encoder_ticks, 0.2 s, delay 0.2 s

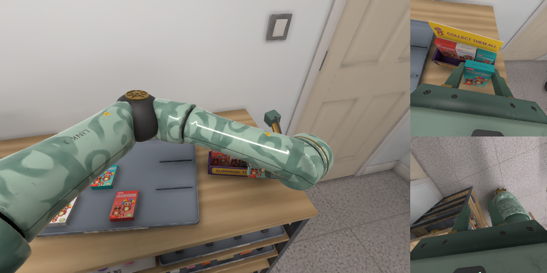R joints 84 65 -79 107 -132 109 70, 461 -340 97, 1 0 -100, -89 -45 0, 39. L joints 91 8 -94 98 86 -129 154, 542 24 128, 66 27 -70, 35 -94 -2, 58. Torso joints 313. Base. Head 22 41. Camera 154 31 507, 70 28 -66, 37 -93 0
3000,2782,1151,3268,547,3292,2848,39,3079,2138,973,3168,3028,576,3804,58,313,0,0,2048,2298,2515

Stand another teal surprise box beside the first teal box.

3000,2782,1152,3268,548,3292,2847,39,3069,2122,973,3149,2970,604,3784,54,313,0,0,2048,2298,2515
